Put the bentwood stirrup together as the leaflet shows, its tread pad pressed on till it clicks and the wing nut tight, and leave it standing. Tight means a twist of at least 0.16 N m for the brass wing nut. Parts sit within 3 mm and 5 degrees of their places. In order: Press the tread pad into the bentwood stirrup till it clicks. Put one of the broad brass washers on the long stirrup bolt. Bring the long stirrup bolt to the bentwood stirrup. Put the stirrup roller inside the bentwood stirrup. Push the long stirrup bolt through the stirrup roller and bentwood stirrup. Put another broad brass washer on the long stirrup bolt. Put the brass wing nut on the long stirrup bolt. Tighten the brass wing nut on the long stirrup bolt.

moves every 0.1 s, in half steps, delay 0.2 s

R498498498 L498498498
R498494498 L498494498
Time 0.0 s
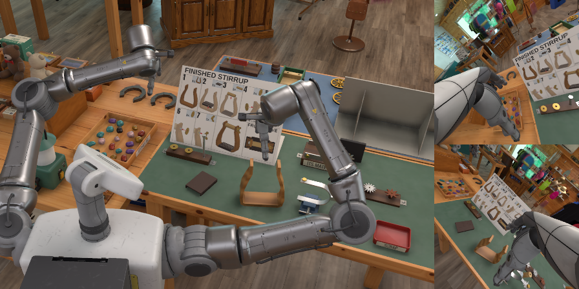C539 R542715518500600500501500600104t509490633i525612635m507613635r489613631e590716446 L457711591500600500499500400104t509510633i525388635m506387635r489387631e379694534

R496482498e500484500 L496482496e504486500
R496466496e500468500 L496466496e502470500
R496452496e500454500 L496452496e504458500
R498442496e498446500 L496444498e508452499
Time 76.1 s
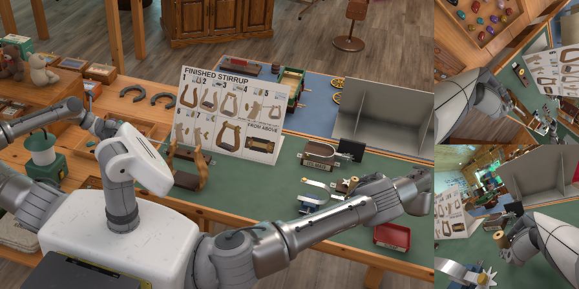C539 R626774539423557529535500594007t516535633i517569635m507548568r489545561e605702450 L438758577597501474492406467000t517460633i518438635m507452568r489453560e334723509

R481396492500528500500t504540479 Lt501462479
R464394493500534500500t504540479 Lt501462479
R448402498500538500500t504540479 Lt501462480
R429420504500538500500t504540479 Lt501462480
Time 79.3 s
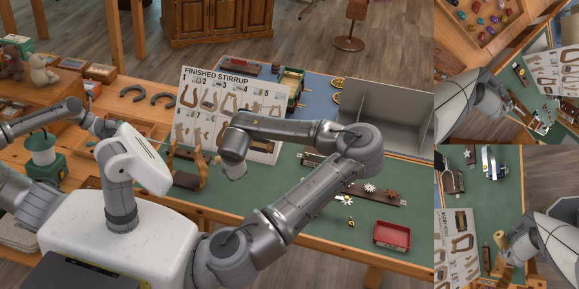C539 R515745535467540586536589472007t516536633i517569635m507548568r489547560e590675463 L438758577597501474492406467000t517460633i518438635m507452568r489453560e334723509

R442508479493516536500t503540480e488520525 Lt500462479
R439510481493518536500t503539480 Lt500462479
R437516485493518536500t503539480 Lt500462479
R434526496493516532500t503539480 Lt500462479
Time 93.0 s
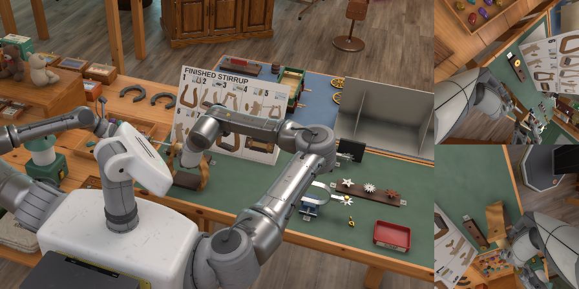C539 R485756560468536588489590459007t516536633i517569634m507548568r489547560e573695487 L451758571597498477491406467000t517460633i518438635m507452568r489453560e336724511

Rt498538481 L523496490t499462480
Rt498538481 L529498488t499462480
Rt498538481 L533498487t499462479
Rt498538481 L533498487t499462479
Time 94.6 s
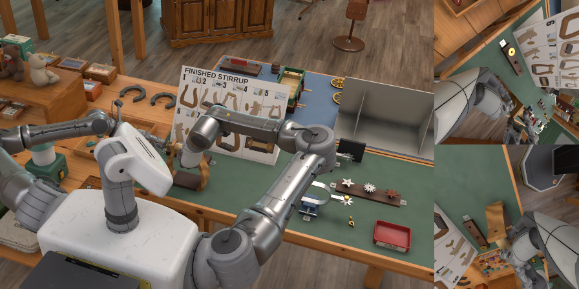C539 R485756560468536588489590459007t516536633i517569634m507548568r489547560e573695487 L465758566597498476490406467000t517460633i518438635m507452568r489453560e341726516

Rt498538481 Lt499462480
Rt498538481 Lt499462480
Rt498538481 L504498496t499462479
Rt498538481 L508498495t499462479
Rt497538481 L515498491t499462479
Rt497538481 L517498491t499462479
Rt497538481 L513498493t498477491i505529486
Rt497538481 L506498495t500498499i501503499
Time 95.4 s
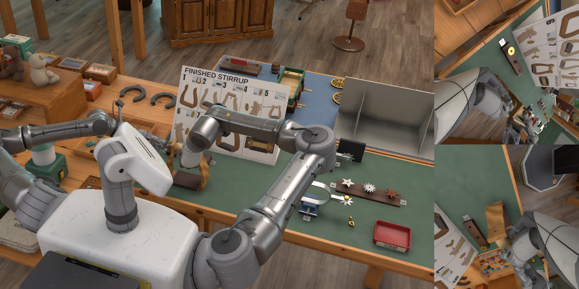C539 R485756560468536588489590459007t516536633i517569634m507548568r489547560e573695487 L467758566597498476490406467000t517460633i518438635m507452568r489453560e342726517

Rt497538481 Lt500500499i500499500
Rt497538481 Lt500500499
Rt497538481 Li499499500
Rt497538481 Lt500500501
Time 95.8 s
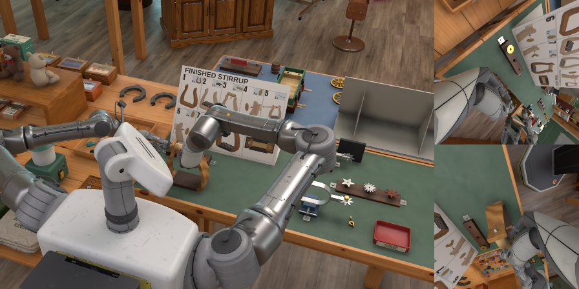C539 R485756560468536588489590459007t516536633i517569634m507548568r489547560e573695487 L468758565597498476490406467002t517462633i518436635m507452568r489453560e343727517

Rt497538481 Lt499503500i499496500
Rt497538481 Lt499507501i499493500m500500502r500502505
Rt497538481 Li499493500m500501508
Rt497538481 Li499497500m500501505r500501506
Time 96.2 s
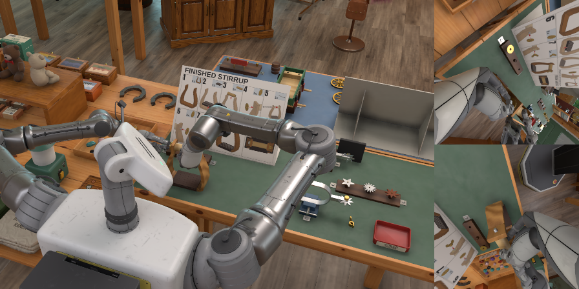C539 R485756560468536588489590459007t516536633i517569634m507548568r489547560e573695487 L468758565597498476490406467005t516464633i517434635m507452568r489453560e343727517

Rt497538481 L496496498t500501500r500501506
Rt497538481 L484492501m500501504r500501505
Rt497538481 L476484500r500501504
Rt497538481 L478474496
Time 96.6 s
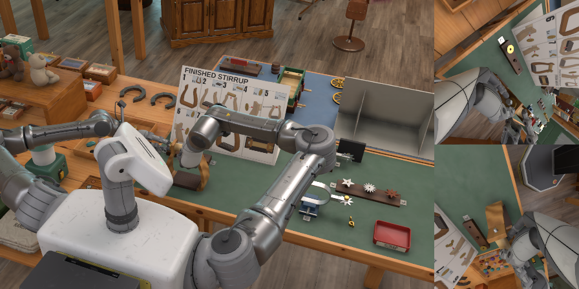C539 R485756560468536588489590459007t516536633i517569634m507548568r489547560e573695487 L467758565597498477490406467012t515469634i516428635m507453574r489456569e342726517

Rt497538481 L491474491m499500502
Rt497538481 L505482490m499499502
Rt497538481 L513492491
Rt497538481 L515498493m500499502
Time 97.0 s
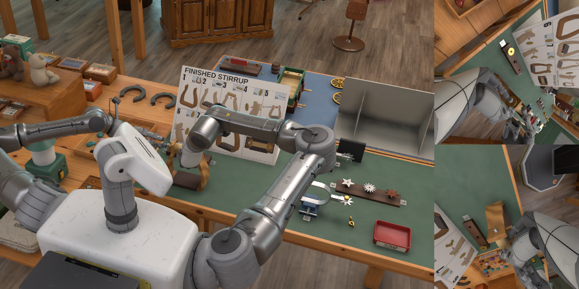C539 R485756560468536588489590459007t516536633i517569634m507548568r489547560e573695487 L464754565597498477490406467012t515469634i516429635m507454578r489456571e340723515

Rt497538481 L512498495
Rt497538481
Rt497538481
Rt497538481
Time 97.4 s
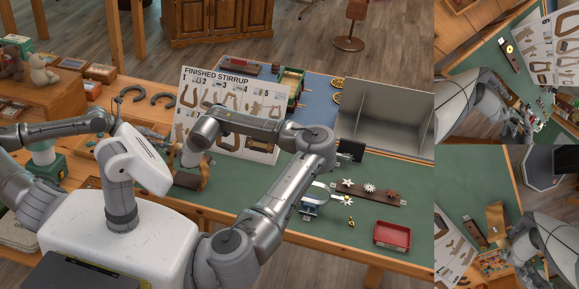C539 R485756560468536588489590459007t516536633i517569634m507548568r489547560e573695487 L466753564597498476490406468012t515469634i516429635m507453580r489456571e341724516

Rt497538481
Rt497538481
Rt497538481
Rt499534485i507456476
Rt497516494i503478492 L486498501
Rt500499500i499500500 L463498507t500501500i500499500
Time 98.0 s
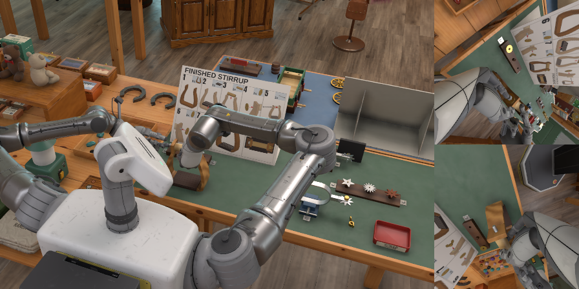C539 R485756560468536588489590459007t516536633i517569634m507548568r489547560e573695487 L466753564597498477490406467012t515469634i516429635m507453580r489456571e341724516

R505492484i500501500 L447496514504502500500
R511486469i500502500e513480487 L440492517510508503500
R516480455t500501500e518474481 L447488514518516505500
R520474450t500498500i500502500e524478476 L461486509523522508500i500501500
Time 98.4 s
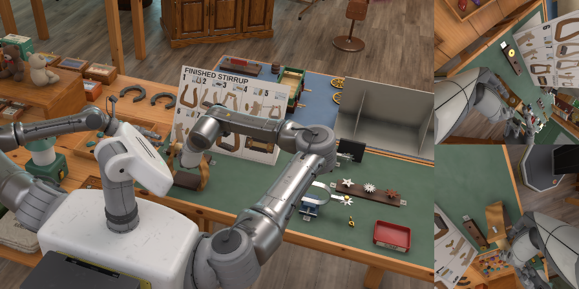C539 R485756558468536588488590459010t516533633i517571635m507548568r489547560e574693486 L458753567597499476490407466013t515470634i516428635m507453580r489456571e337722512

R523468438t499491500i500507500m500499505r500498504 L471484508527526508500
R528458424t498488501i499511501m500499506r500499505 L473484508529526508500
R526458426t498487501i499513501m500500506r500499506 L471482508529526508500
R521466438i499508501m500500507r500499506 L471482506529526508500
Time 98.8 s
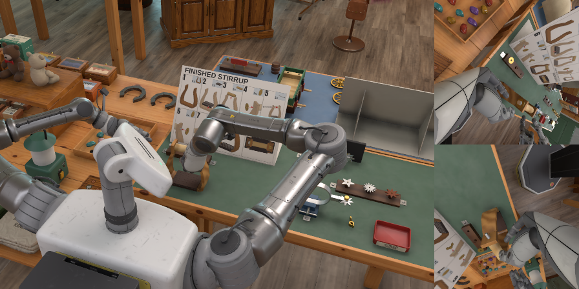C539 R489750547468536588488591459016t515529633i517575635m507547571r489546562e581687478 L449751569592509461488413452013t515470634i516428635m507453580r489456571e336721512

R513480463i500503500r500499505 L471482506529526508500
R505490484i500499500m499500504r500498504 L471486506529526508500
Rt500499500 L471484506529526508500
Rm500500501 L473484506529526508500
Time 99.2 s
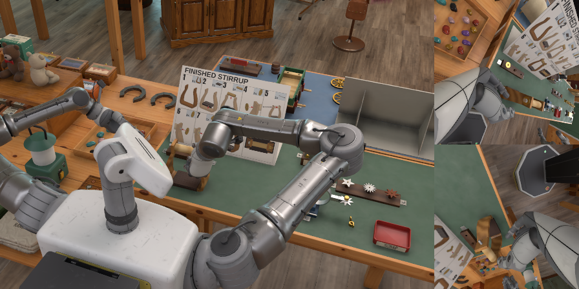C539 R493744536468536588488591459031t513519634i516585636m507547579r489544569e585684473 L443749570583524449483424437013t515470634i516428635m507453580r489456571e336719512

L474482504527526508500
R502498496 L474482502527526508500
L474482502529526508500
L472484504529526508500
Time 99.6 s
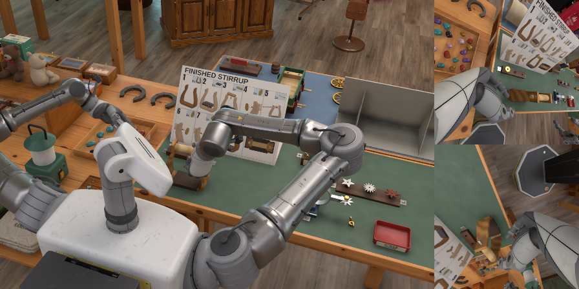C539 R493744537468536588489590459031t513518634i516584636m507547580r489543571e585684473 L436746571570539441474437427013t515470634i516428635m507453580r489456571e337718513

L472484504529526508500
L474482502529524510500
L474482502529524510500
L474482502527526508500e504486504
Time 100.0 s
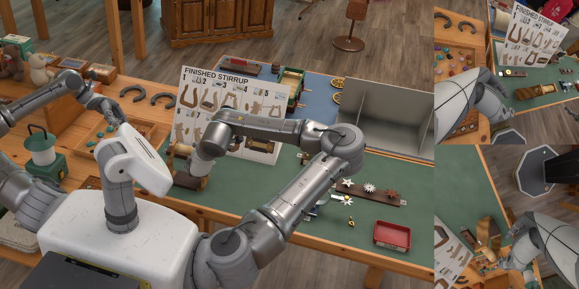C539 R493744537468536588489590459031t513518634i516584636m507547580r489543571e585684473 L430744573556556439463451421013t515470634i516428635m507453580r489456571e336716513

L474484502527526508500
L474484502529526508500
L472484500529526508500
L472482500529526508500
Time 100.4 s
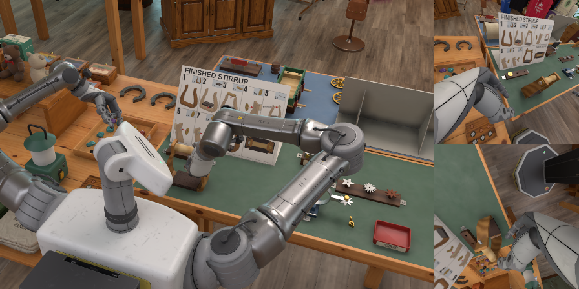C539 R493744537468536588489590459031t513518634i516584636m507547580r489543571e585683473 L423742574542571444452465420013t515470634i516428635m507453580r489456571e336713512

L472484500527526508500
L474484500527526508500
L474484500529526508500
L472486498529526508500
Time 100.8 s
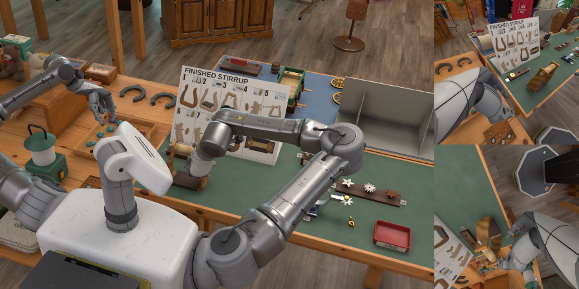C539 R493744537468536588489590459031t513518634i516584636m507547580r489543571e585683473 L417739575528584453438478424013t515470634i516428635m507453580r489456571e334710510

L472484498529526508500
L472484498527524508500
L472486498527524508500
L472486498529526508500
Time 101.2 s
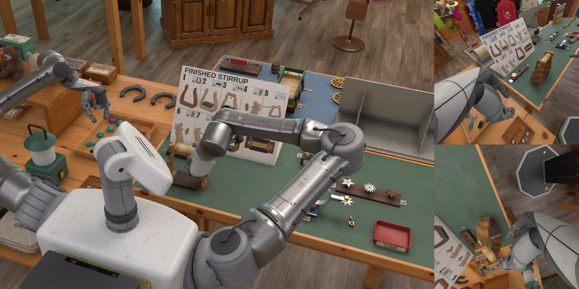C539 R493744537468536588489590459031t513518634i516584636m507547580r489543571e585683473 L410737576515594468426489433013t515470634i516428635m507453580r489456571e332708507

L472486498529526510500
L472486498527526510500
L474486498525524508500
L478488496524520506500
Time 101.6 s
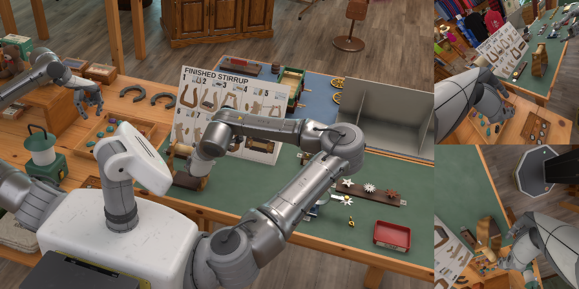C539 R493744537468536588489590459031t513518634i516584636m507547580r489543571e585683473 L404735577505599487416497447013t515470634i516428635m507453580r489456571e329705503

L484492497516512505500
L494496498506506502500
L500498498
hold
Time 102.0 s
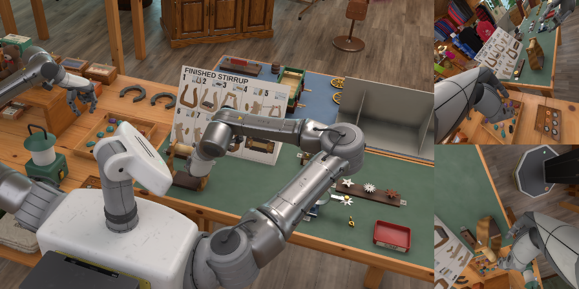C539 R493744536468536588489590459031t513518634i516584636m507547580r489543571e585683473 L399733578500600500410500457013t515470634i516428635m507453580r489456571e327703500

hold
hold
hold
hold
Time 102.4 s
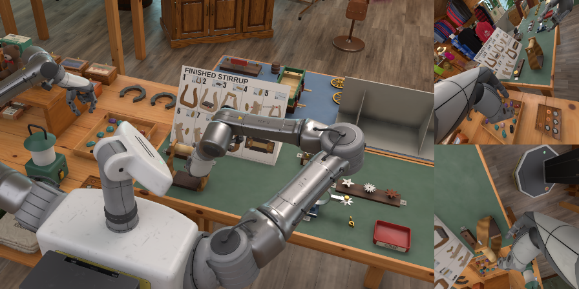C539 R493744537468536588489590459031t513518634i516584636m507547580r489543571e585683473 L399733578500600500410500457013t515470634i516428635m507453580r489456571e327704500

Rt500498500i500502500
Rt499491501i500510501
Rt497482501i500520500
Rt496476499i500524498
Rt497481498i500518498
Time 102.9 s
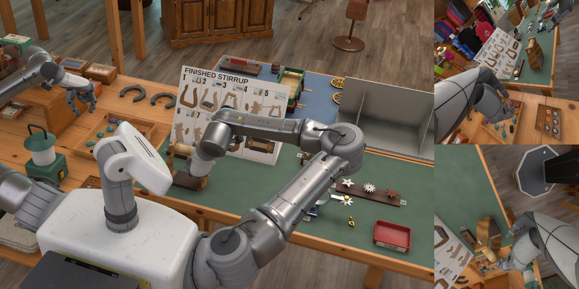C539 R493744537468536588489590459045t512509635i516594637m507547580r489543571e585683473 L399733578500600500410500457013t515470634i516428635m507453580r489456571e327704500

hold
hold
hold
R500494496503494488500t500502500i500499500
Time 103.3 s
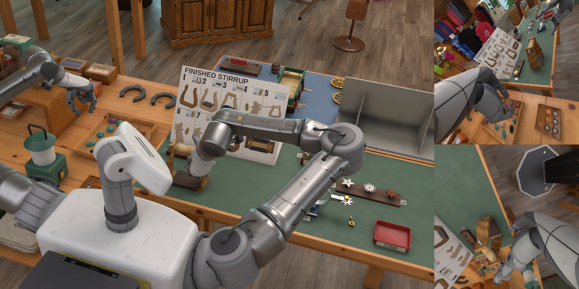C539 R493744537468536588489590459073t509490633i516611635m507547580r489543571e585683473 L399733578500600500410500457013t515470634i516428635m507453580r489456571e327704500

R500488498506488478500t501506501i500496501
R498484498508484471500t501508500i500493500
R498484498509482467500t502510500i500493499
R498484498509482465500t502510500i500493499
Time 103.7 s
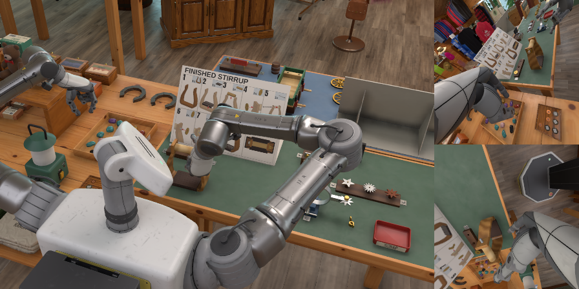C539 R493743537467537587503592462064t510496634i516604637m507547580r489543571e582679475 L399733578500600500410500457013t515470634i516428635m507453580r489456571e327704500

R500482500509482465500t502510498i500493499
R498482500509482465500t502510494i500492496
R498482498509482465500t502510491i500490493
R498484498509482465500t502510490i500490490
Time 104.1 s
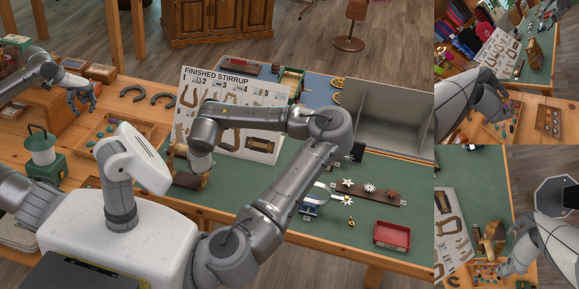C539 R492740537465540584531590470045t512509632i516594634m507547580r489543571e575672478 L399733578500600500410500457013t515470634i516428635m507453580r489456571e327704500

R496484500509482465500t502510494i500491492e457462510
R494488503509482465500t501503497i500496495
R492490503509482465500i500496498
R490492505509482465500
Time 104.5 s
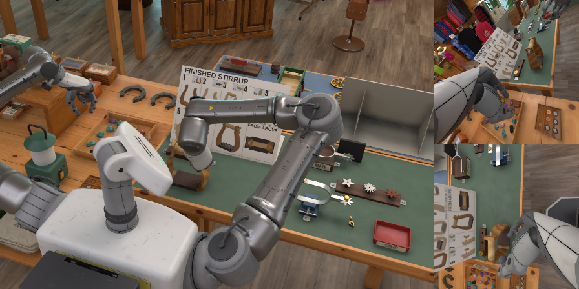C539 R491737537464544582556581481027t515521622i516582624m507547580r489543571e567664480 L399733578500600500410500457013t515470634i516428635m507453580r489456571e327704500

R490492505509482465500t500501500i500497500
R490494505509482465500t500503500
R488492503509482465500t500502501i500498500
R488492505509480465500t500508499i501492498m500500498r500501498
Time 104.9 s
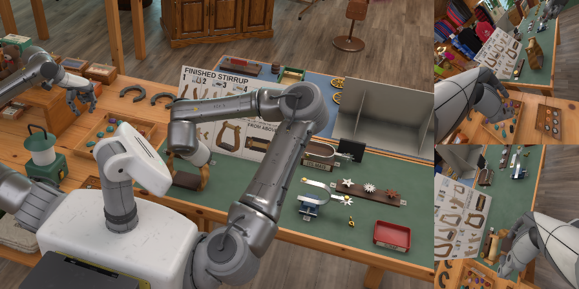C539 R489736539465548580577564495027t515520622i517579623m507547580r489543571e557659482 L399733578500600500410500457013t515470634i516428635m507453580r489456571e327704500

R488492505509480465500t500501500i500501500m500500501r500500501
R490494505509482465500t500501500i500502501m500500501r500500501e445478507
R490494503509482465500
R488492505509482465500
